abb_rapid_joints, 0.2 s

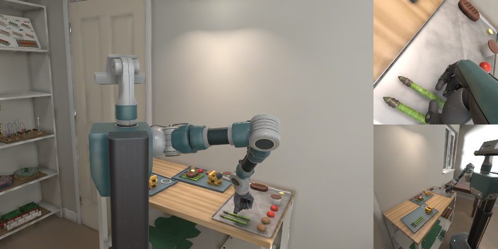R joints 66 132 -120 125 33 -26 75, 129 -496 24, -11 15 -98, 70 -69 -19, 9, tips 17 30 107, 18 64 108, 7 43 74, -10 40 66, -22 39 60. Torso joints 751. Base. Camera -922 28 691, 95 -24 -22, -24 -97 3
MoveAbsJ [66.3,131.7,-120.5,125.3,33.2,-26.0,75.4], vmax, fine, tool0;
g_MoveTo 8.8;
Set_thumb [17.5,29.8,106.6];
Set_index [17.6,63.8,107.9];
Set_middle [6.6,43.4,73.6];
Set_ring [-9.9,40.2,65.8];
Set_little [-21.7,38.9,59.7];
Set_torso [751.4];
Set_base [0.0,0.0,0.0];

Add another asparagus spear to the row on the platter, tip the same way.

MoveAbsJ [67.0,131.4,-120.7,125.7,32.8,-26.9,75.9], vmax, fine, tool0;
g_MoveTo 8.3;
Set_thumb [17.4,29.8,106.6];
Set_index [17.4,63.7,107.8];
Set_middle [6.6,43.5,73.8];
Set_ring [-9.9,40.2,65.9];
Set_little [-21.5,38.9,59.7];
